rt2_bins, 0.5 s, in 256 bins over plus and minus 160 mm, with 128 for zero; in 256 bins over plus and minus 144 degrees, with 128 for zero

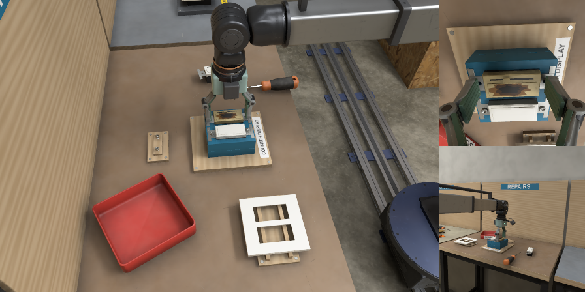R 860 -32 74, 0 0 -100, -100 1 0, 79. Base. Camera 944 572 700, -7 -63 -77, -99 11 0

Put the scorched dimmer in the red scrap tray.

0 128 128 130 128 128 128 106 128 128 128
